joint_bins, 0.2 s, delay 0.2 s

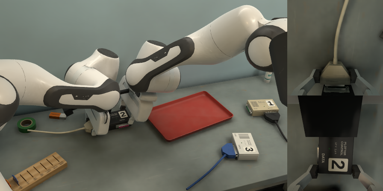R joints 9 31 18 109 19 34 -81, 641 -41 35, 0 37 -93, 100 1 0, 65. L joints -21 56 63 97 -63 76 -28, 637 89 22, 0 24 -97, 100 1 0, 54. Camera -302 307 855, 74 -32 -59, -38 -93 3

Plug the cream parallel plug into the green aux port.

114 132 143 128 112 127 138 176 129 129 127 127 128 128 127 141
